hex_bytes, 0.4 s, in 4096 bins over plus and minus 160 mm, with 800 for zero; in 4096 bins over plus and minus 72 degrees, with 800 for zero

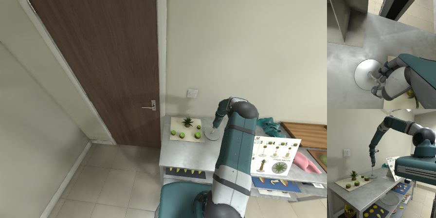R 464 749 580, 40 80 46, -52 61 -60, 20, tips 16 29 124, 24 64 125, 6 64 125. Base. Camera 919, 0 70 71, 100 0 0

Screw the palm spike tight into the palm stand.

7FF7FD8067FB7DE7CCC8B800800800800800800800800800800800800
